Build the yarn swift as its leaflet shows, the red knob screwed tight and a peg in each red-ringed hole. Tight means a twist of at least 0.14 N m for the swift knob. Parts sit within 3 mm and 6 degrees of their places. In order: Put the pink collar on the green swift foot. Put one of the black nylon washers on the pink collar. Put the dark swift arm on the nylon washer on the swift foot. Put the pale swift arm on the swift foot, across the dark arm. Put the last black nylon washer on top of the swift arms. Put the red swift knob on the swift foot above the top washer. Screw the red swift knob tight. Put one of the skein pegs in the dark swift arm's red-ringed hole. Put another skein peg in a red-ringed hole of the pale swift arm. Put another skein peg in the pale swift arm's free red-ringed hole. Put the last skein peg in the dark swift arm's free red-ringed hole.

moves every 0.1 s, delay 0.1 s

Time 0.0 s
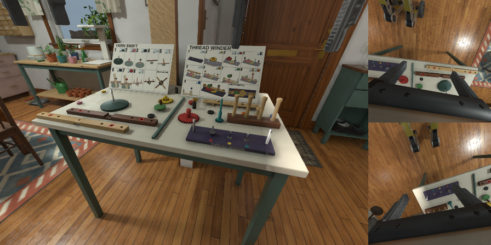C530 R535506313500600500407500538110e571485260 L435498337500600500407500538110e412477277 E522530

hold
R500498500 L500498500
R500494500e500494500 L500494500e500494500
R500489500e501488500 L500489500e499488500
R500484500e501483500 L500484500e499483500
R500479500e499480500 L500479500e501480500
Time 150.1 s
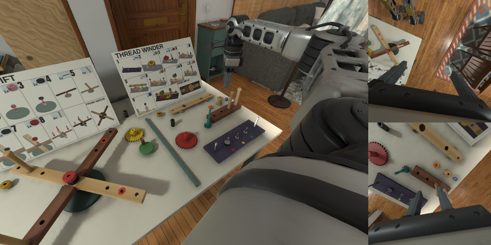C543 R551588402500600500514500599036e577532335 L375494213500600500429500430110e422472169 E455544

R523514508
R510514504
R502511501
R499507500
R500504500e499497500 Le500500500
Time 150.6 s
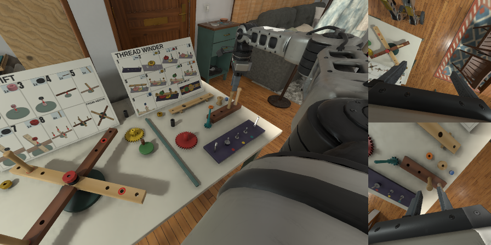C543 R557593404500600500514500599036e577533335 L375494213500600500429500430110e422472169 E455544

hold
hold
hold
R500508500
R499516500
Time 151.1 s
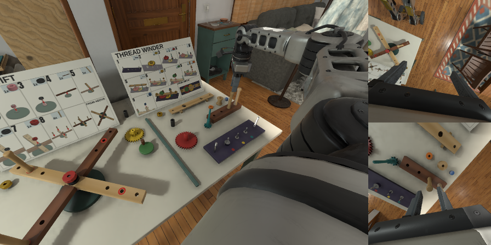C543 R557594404500600500514500599036e577532335 L375494213500600500429500430110e422472169 E455544

R499522501
R500524501
R500521500
R500516500
R500509500
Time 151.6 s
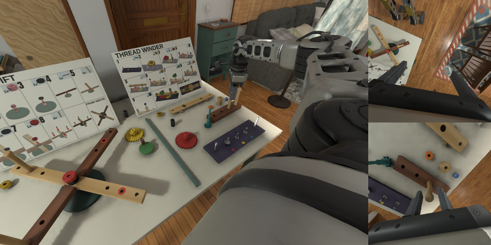C543 R557606404500600500514500599036e575535336 L375494213500600500429500430110e422472169 E455544

hold
hold
R500500500500500500464
hold
hold
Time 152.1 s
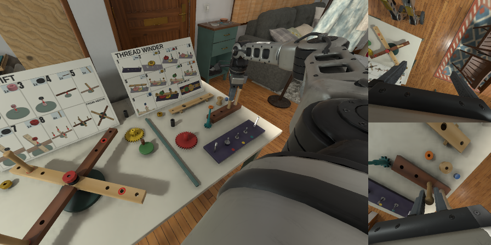C543 R557607404500600500514500599017e575535336 L375494213500600500429500430110e422472169 E455544

hold
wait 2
R500491500
R500480500
R500467500
R499458499
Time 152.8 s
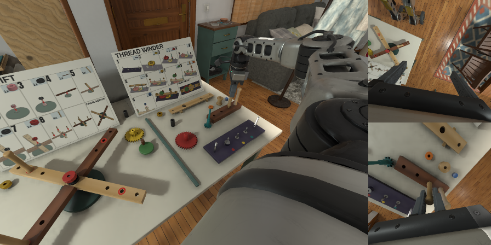C543 R557599404500600500514500599017e576533335 L375494213500600500429500430110e422472169 E455544

R494454493
R487456486
R478465476
R470477467
R466488462
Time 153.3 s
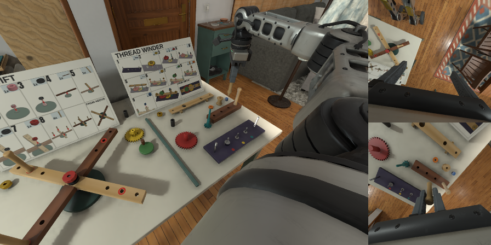C543 R548579394500600501514499599017e583531331 L375494213500600500429500430110e422472169 E455544

R464496460
R463500460499500501500
R463502460
R463502459
R462503459
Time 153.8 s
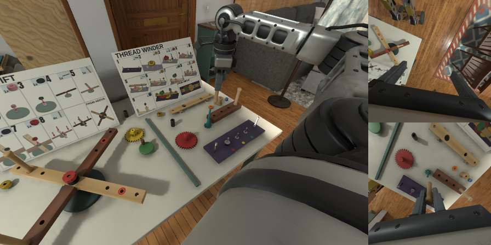C543 R530577375500600501514499599017e585531329 L375494213500600500429500430110e422472169 E455544

R462503460
R463502460
R463501460e485494511 Le500500500
R463502460e480493513
R463501460e476493514
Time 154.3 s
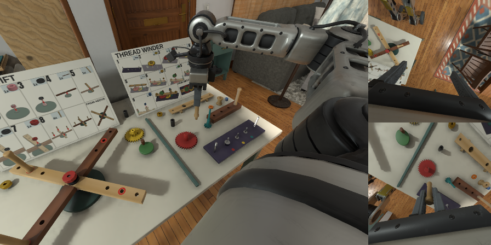C543 R508578352500600501514499599017e578529334 L375494213500600500429500430110e422472169 E455544

R464502460e471493515
R464501461
R464501460
R463501460
R464501460
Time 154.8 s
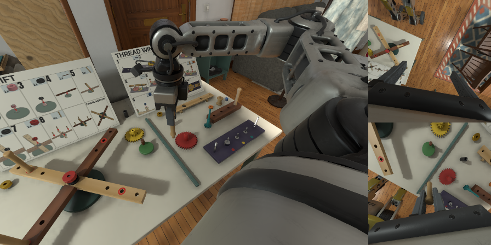C543 R490579332500600500514500599017e564526341 L375494213500600500429500430110e422472169 E455544

R464502461e452493509
R464501461e449491505
R463501461e446492501
R464503460
R465506461
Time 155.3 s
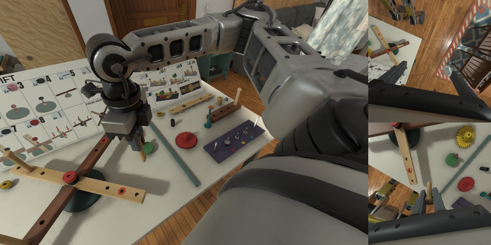C543 R468580308500600500514500599017e530522345 L375494213500600500429500430110e422472169 E455544

R467510464
R476515474
R486519485
R494517494
R498513499
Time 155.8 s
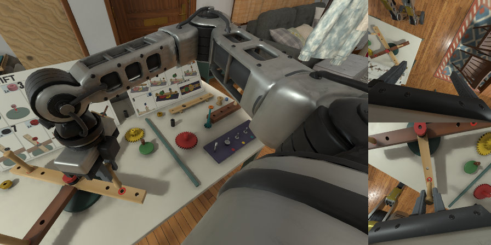C543 R457587296500600500514500599017e513525341 L375494213500600500429500430110e422472169 E455544

R500508500
R500505500
hold
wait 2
R501500501
R502501501
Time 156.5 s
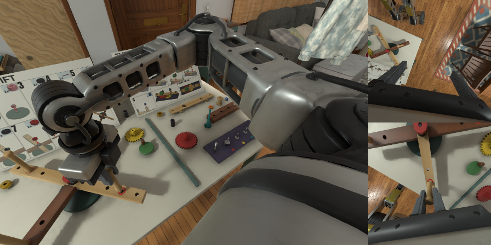C543 R457591296500600500514500599017e512527341 L375494213500600500429500430110e422472169 E455544

R501503501
R500504501
R500505501
R500505500
R500505500
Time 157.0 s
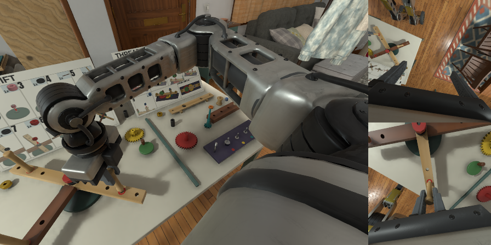C543 R457592297500600500514500599017e513528342 L375494213500600500429500430110e422472169 E455544

R500505500
R501505500
R501505500
R500505499
R500506499
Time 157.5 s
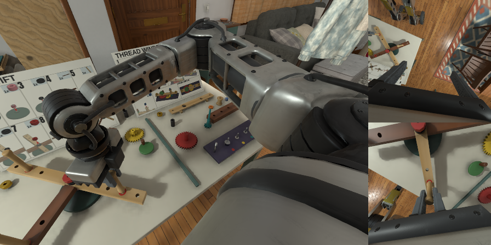C543 R457595297499600500514500599017e513529342 L375494213500600500429500430110e422472169 E455544

hold
R501502500
hold
hold
hold
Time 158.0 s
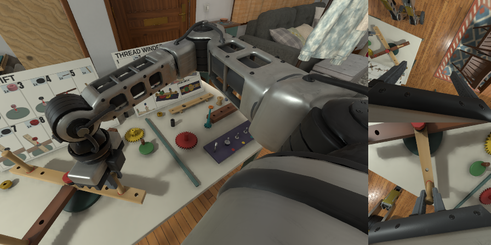C543 R457597297500600500514500599017e513530342 L375494213500600500429500430110e422472169 E455544

hold
hold
hold
hold
hold
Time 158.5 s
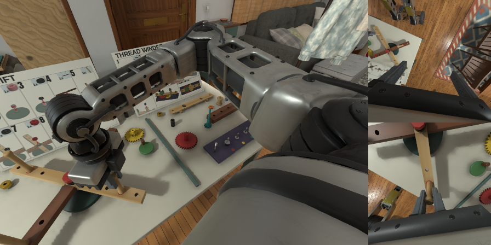C543 R457597297500600500514500599017e513530342 L375494213500600500429500430110e422472169 E455544

R500500500500500500519
hold
hold
hold
hold
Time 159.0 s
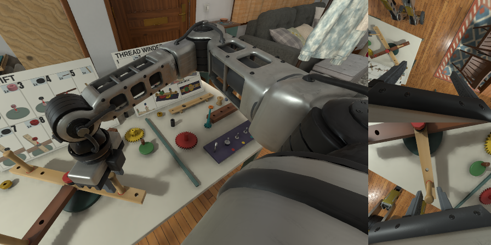C543 R457597297500600500514500599036e513530342 L375494213500600500429500430110e422472169 E455544

R500493500
R500484500
R503473503e506484501
R507465508e511478501
R516467518
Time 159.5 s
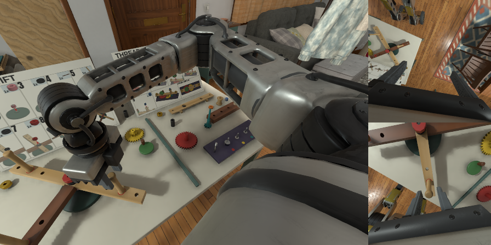C543 R458588298499600500514500599036e516524342 L375494213500600500429500430110e422472169 E455544

R528477529500501499500
R535488537
R537496539500501500500
R537500539500501500500
R537502539500501499500
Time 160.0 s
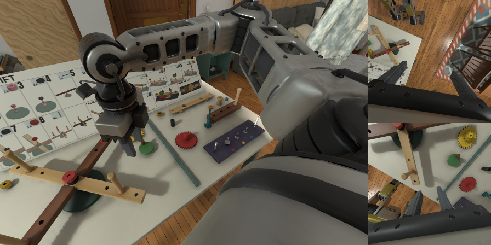C543 R472579313499600500515500599036e537523345 L375494213500600500429500430110e422472169 E455544

R537503539500501499500
R537504539500502500500
R536504539
R536503539501502499500
R537503539
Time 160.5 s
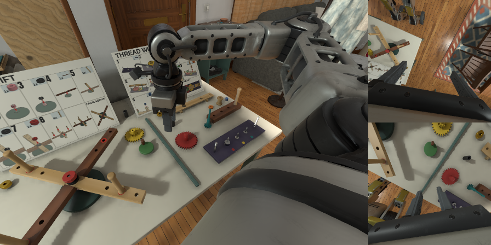C543 R493581334499600499518501598036e565528341 L375494213500600500429500430110e422472169 E455544

R537503539500501500500
R537503539500502500500
R537503539
R537503539
R537503539500502500500
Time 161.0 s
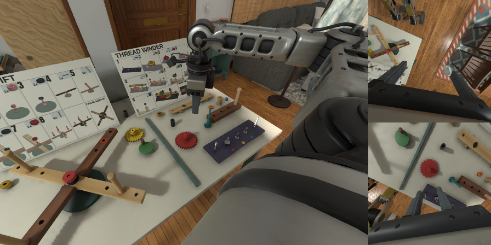C543 R515582357500600500520500598036e583531331 L375494213500600500429500430110e422472169 E455544

R536503539
R536503539501501499500
R537503539501501499500
R537503539501502500500
R537503539
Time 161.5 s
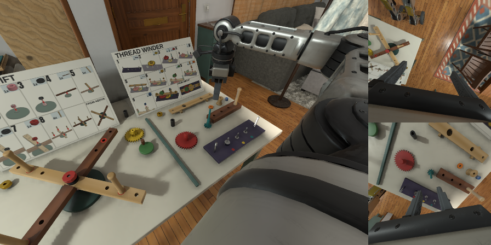C543 R536584378500600500523500597036e587532328 L375494213500600500429500430110e422472169 E455544

R536503539500501500500
R536503539500501499500
R536504539501501499500e485496511 Le499500500
R535505538501501500500
R533505537501501500500
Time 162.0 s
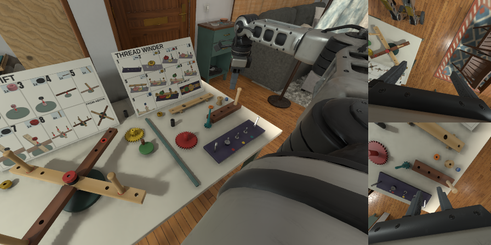C543 R554586397500600499525501597036e582532331 L375494213500600500429500430110e422472169 E455544

R527510530
R519513522
R511514513
R503512506
R500509502
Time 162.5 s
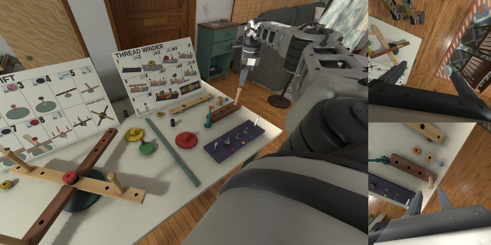C543 R567592411500600499526501597036e569533339 L375494213500600500429500430110e422472169 E455544

R499506501
hold
R499501500
hold
hold
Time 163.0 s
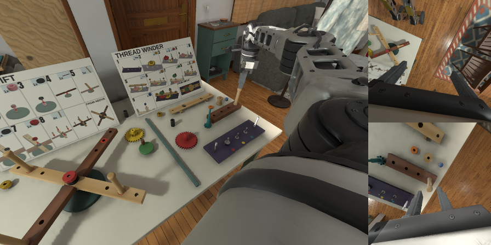C543 R567594411500600500526500597036e568533339 L375494213500600500429500430110e422472169 E455544

R501501500500501500500
R500507500
R500514500
R499521500
R500524500
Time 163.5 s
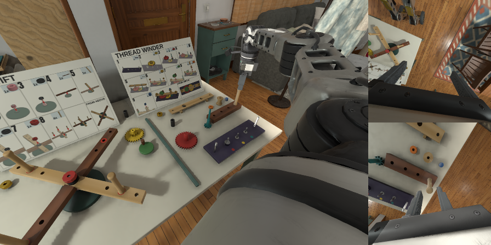C543 R567599411500600500527500596036e567535340 L375494213500600500429500430110e422472169 E455544

R500521500
R500516500
R500508500
R500502500
R500500500
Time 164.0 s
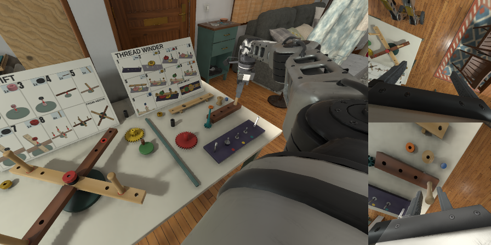C543 R567607411500600500527500596036e566538340 L375494213500600500429500430110e422472169 E455544

R500500500500500500464
hold
hold
hold
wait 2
R500491500
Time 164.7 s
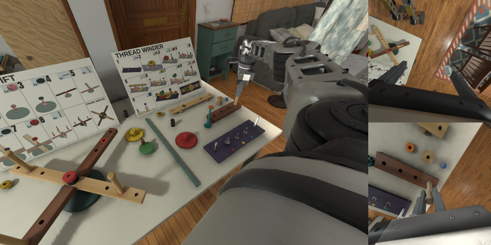C543 R567607411500600500527500596017e566538340 L375494213500600500429500430110e422472169 E455544

R499479500
R499466499
R497458498
R486456493
R474461487500501500500
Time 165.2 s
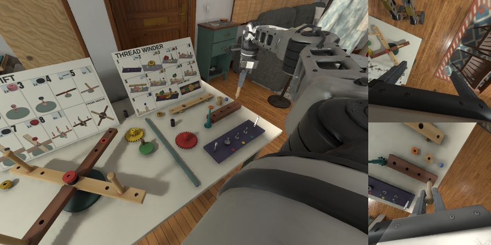C543 R564589410500600500527500596017e571531338 L375494213500600500429500430110e422472169 E455544

R463472481
R455483477500501500500e510495494
R451492476e505495496
R450498475499501501500
R450500475499502501500
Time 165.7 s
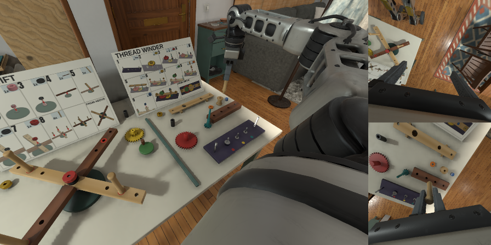C543 R541580398500600501529499596017e576529335 L375494213500600500429500430110e422472169 E455544

R450501475
R450501475500501500500
R450500475500501500500
R451500475499502501500
R451500475
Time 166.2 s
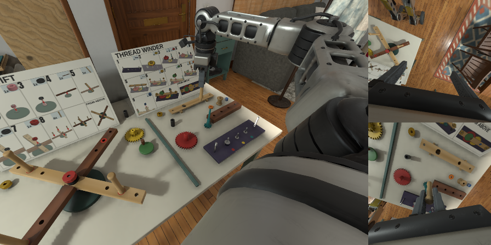C543 R516580386500600501531499595017e571528338 L375494213500600500429500430110e422472169 E455544

R451500476500501500500e474493510
R450500476500501500500e470492510
R450500475500502500500
R451500475
R451500475500501501500
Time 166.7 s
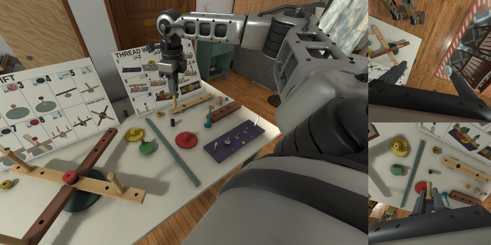C543 R486580372501600501534499594017e553525344 L375494213500600500429500430110e422472169 E455544

R451500476500502501500
R451500476
R451500475500501500500
R451500475500501500500e456495497
R451500476e455496494
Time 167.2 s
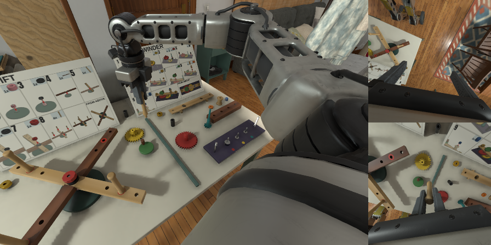C543 R462580359501600500536499593017e535524345 L375494213500600500429500430110e422472169 E455544

R451500476500501501500e454497491
R451502475
R452504476500501500500
R455508477500501500500
R466514483
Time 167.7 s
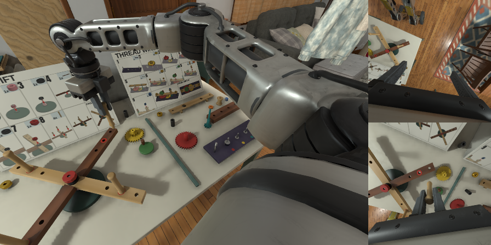C543 R436581346501600500538500592017e509523340 L375494213500600500429500430110e422472169 E455544

R478519490
R490517496
R497513499
R500508500
R500505500
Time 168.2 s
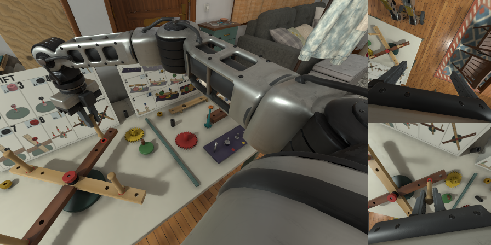C543 R427589343500600500538500592017e499528335 L375494213500600500429500430110e422472169 E455544

R501502500500501500500
hold
R500500500
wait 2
R500501500
R501502501
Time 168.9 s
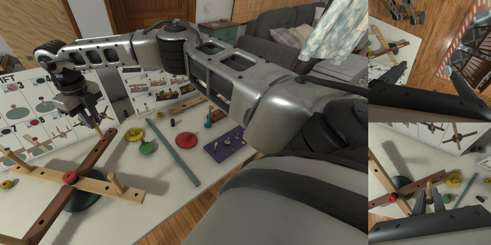C543 R427590343500600500539500592017e499529335 L375494213500600500429500430110e422472169 E455544

R501504501
R500505500
R500505500
R500504500
R500505500
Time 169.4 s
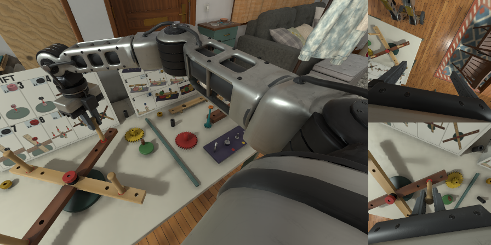C543 R428592343500600500539500592017e499530335 L375494213500600500429500430110e422472169 E455544

R500505500
R500505500
R500505500
R500506500
R500505500
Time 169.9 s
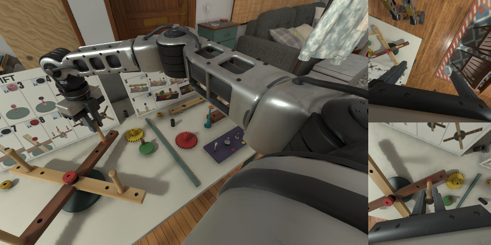C543 R427595343500600500539500592017e499531335 L375494213500600500429500430110e422472169 E455544

R500504500
hold
hold
hold
hold
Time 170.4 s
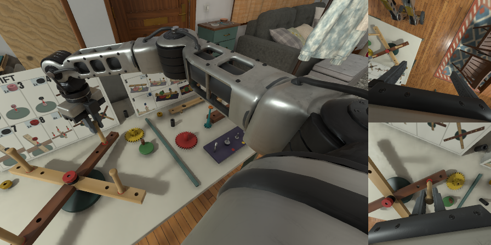C543 R427596343500600500539500592017e498532335 L375494213500600500429500430110e422472169 E455544

hold
hold
hold
hold
hold
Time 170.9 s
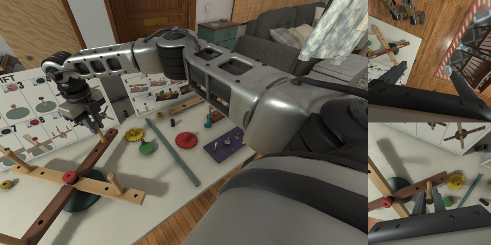C543 R428597343500600500539500592017e498532335 L375494213500600500429500430110e422472169 E455544

hold
R500500500500500500519
hold
hold
hold
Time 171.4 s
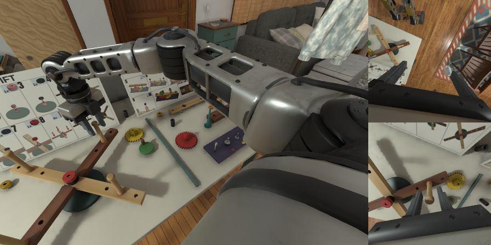C543 R427596343500600500539500592036e498532335 L375494213500600500429500430110e422472169 E455544

R500498500
R500492500
R500483500
R500472500
R502462500
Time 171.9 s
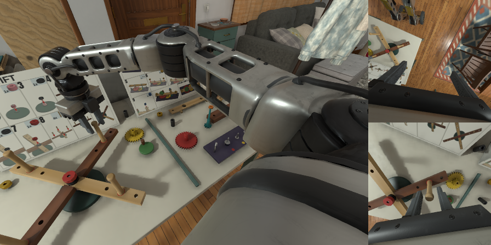C543 R428591343500600500539500592036e499528335 L375494213500600500429500430110e422472169 E455544

R512458498
R525460495
R539471493
R547483491
R546490490
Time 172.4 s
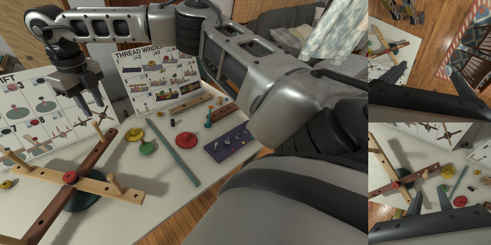C543 R440572340500600501539499592036e515519341 L375494213500600500429500430110e422472169 E455544

R540492491
R529495494
R519497496
R510499498
hold
